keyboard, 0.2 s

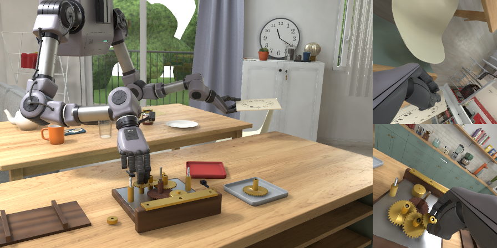R -113 379 953, 6 100 -3, 36 -5 -93, 18, tips 15 29 124, 22 62 125, 5 61 125, -11 40 66, -27 37 60. L 256 303 1757, 95 -22 24, -22 -97 -6, 0, tips 15 -40 124, 21 -52 125, 5 -53 125, -11 -53 121, -30 -55 108. Base. Camera 1301, 1 23 97, 100 -2 0

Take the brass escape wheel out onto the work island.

R> f1 x8 thumb 0 2 0 index 0 -3 0 middle 0 -3 0
